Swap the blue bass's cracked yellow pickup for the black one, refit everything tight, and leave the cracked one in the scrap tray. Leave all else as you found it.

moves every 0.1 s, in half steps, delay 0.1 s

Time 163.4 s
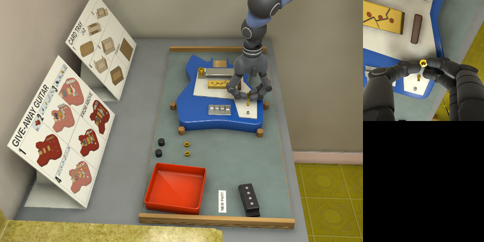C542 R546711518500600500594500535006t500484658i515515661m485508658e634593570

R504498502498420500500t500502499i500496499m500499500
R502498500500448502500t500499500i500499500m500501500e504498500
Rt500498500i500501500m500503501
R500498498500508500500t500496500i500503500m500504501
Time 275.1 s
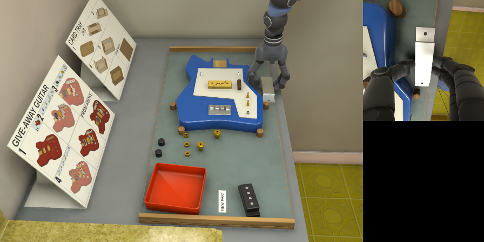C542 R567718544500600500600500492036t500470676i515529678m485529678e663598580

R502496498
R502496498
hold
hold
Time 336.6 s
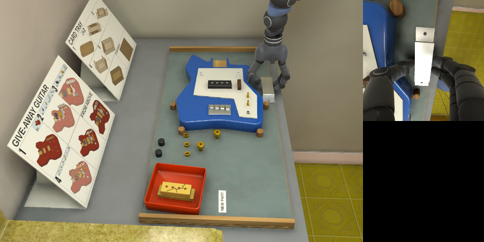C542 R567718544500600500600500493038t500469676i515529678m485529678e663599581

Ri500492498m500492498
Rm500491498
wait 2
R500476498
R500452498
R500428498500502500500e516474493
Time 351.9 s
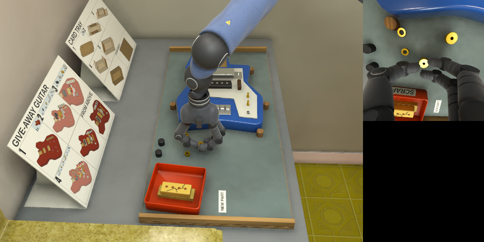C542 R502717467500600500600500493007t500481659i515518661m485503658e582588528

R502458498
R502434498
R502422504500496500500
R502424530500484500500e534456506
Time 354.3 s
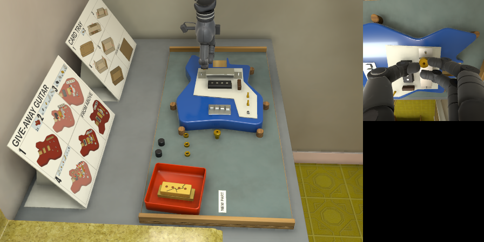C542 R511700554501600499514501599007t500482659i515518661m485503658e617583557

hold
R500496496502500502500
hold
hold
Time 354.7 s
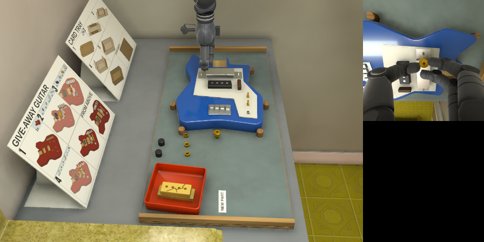C542 R511700555500600500514500599007t500482659i515518661m485503658e618584557

R496500498
R490504497i500490495
R488506497
R488504497
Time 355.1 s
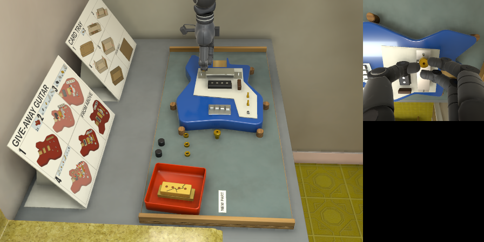C542 R509702555500600500514500599007t500482659i515518661m485503658e615585557

hold
R500496498
hold
hold
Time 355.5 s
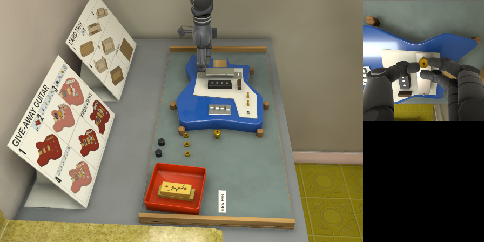C542 R508702555500600500514500599007t500482659i515518661m485503658e615585556

hold
R502500498
R502504498
R502506498
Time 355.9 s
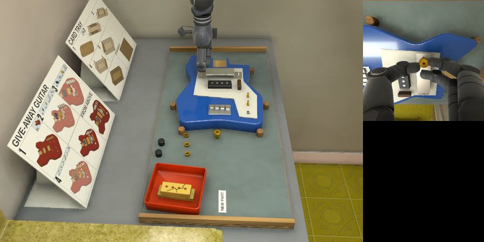C542 R508703555500600500514500599007t500482659i515518661m485503658e615585557

R500506496
R500506496
R502506498
R502506498
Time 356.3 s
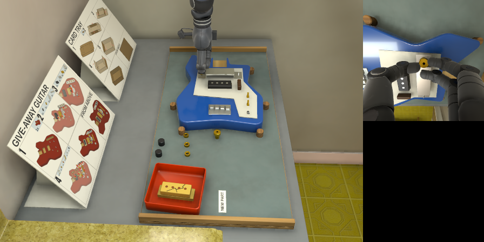C542 R508705555500600500514500599007t500482659i515518661m485503658e614586557

R502506498
R502496498
hold
hold
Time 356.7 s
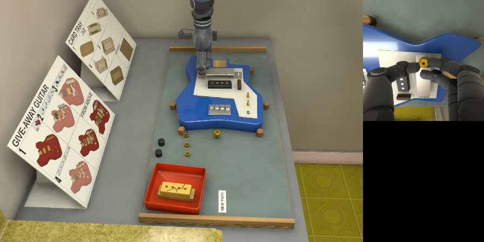C542 R508705555500600500514500599007t500481660i515517661m485503658e614587557

hold
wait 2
R502496498500510500500
R502496496500524500500
R500496494500554500500
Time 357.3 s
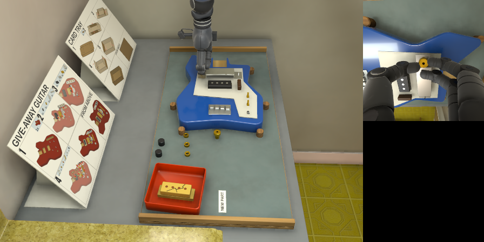C542 R508705555500600500522500598007t500481660i515517661m485503658e614587558

R498496492502582498500
R498496492502596498500
R496496492500598500500e493530510
R496498494500598500500e493530510
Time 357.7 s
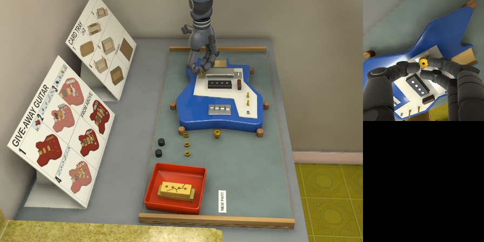C542 R507705554500600500578500563007t500481660i515517661m485503658e614593560

R496498496502598500500
R496498496502596500500
R494498496500598500500e492528506
R494498498500598500500
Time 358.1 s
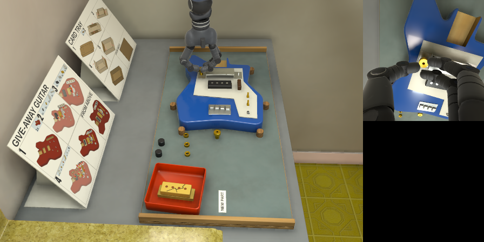C542 R506705554500600500600500494007t500481660i515517661m485503658e613598562

R494498498502598500500
R494498500500598500500
R496498500500596500500e490524503
R496498502500598500500
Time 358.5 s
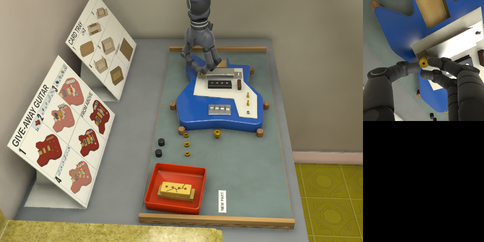C542 R505705554500600500570500429007t500481660i515518661m485503658e613603563

R496498502500598500500
R498498502500598500500e492524504
R498498502502598498500
R500498502502596498500
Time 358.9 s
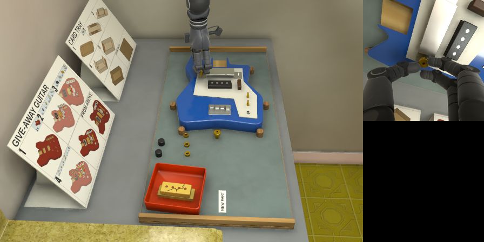C542 R505705555500600500503500400007t500481660i515517661m485503658e612607564

R500498502500596500500e498514502
R502498502500598500500e500504500
R502498502502596500500e498504500
R504498502502594500500e500506502
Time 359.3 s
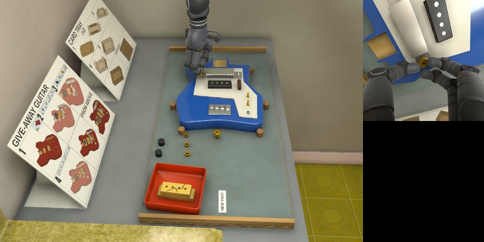C542 R505706556500600500435500424007t500481660i515517661m485503658e612608565

R504498500500594500500e502504502
R504498500500594500500e502506502
R506498500502592500500t500505497i500493496e498502500
R504498498502572500500t500502499i500497499e500494498
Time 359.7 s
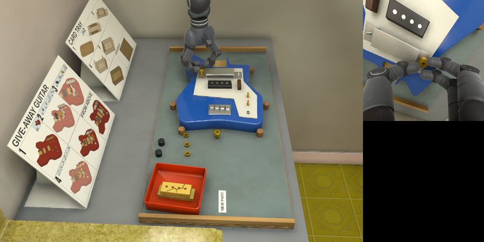C542 R506706557500600500400500490007t500481660i515517661m485503658e613608565

R502498498500544500500t500499500i500501500m500501500e498486494
R500498498500512500500t500498500i500502500m500502500
R500498498500484500500t500497500i500504500m500504500e496508500
R498498496500450500500t500496500i500505500m500505500
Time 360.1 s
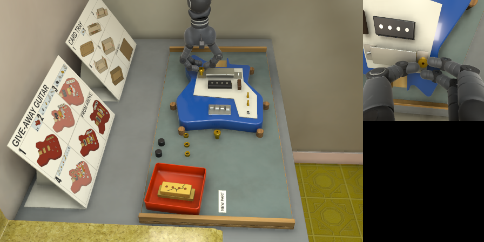C542 R506706557500600500400500497010t500479660i515518661m485505657e613606565

R498498496500420500500t500495499i500505500m500514501
R496496494500406502500t500499499i500501500m500514502e491484489
R496494494500402502500
R496494492500402500500t500502500
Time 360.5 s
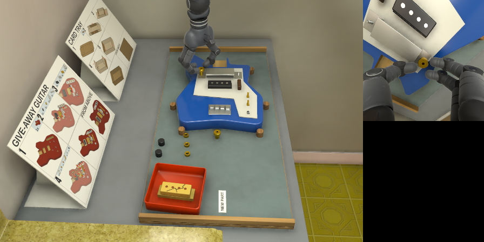C542 R505706557500600500423500436022t500476659i515522661m485518659e613603563

R498498494500404500500e489486487
R498498492500402500500t500501500m500501501
R500494492500402500500m500501501
R500494492500402500500e495480488
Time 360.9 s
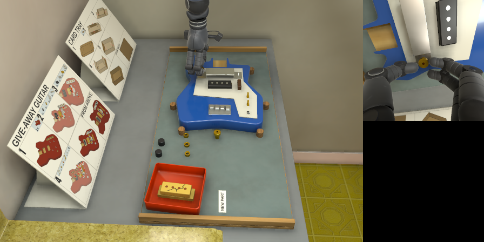C542 R504706555500600500495500400021t500477659i515521660m485521660e611599561

R502496492498402500500e497480488
R505496490498400502500e497478488
R506498492500398502500e497478488
R506496492500398500500e495476486
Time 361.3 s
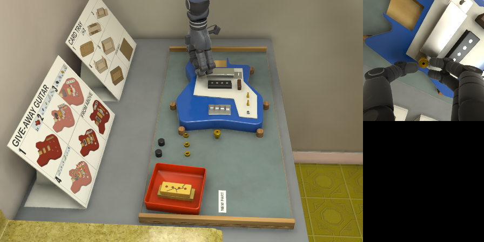C542 R505706554500600500558500419021t500477659i515521660m485521660e612592558

R506496494500398500500e495478486
R506496494500398502500
R508496496500398502500
R508496498500398500500e495474482
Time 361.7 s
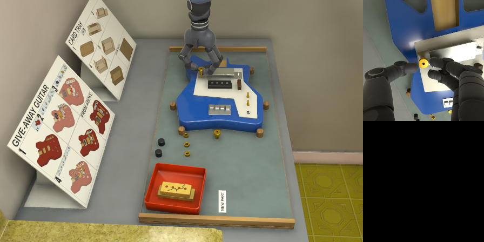C542 R506706554500600500600500492021t500477659i515521660m485521660e612586556

R508496498500398500500e493470478
R508496498500398500500e493474480
R508496500498400500500e493476480
R506496502498402500500
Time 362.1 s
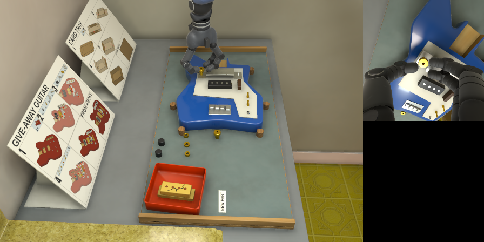C542 R507706554500600500583500556021t500477659i515521660m485521660e612579551

R506494502500404502500e495486488
R504496504500406502500e498500498
R504496504500412500500t500505500i500494500m500495500e496508502
R502498500500440500500e496514506
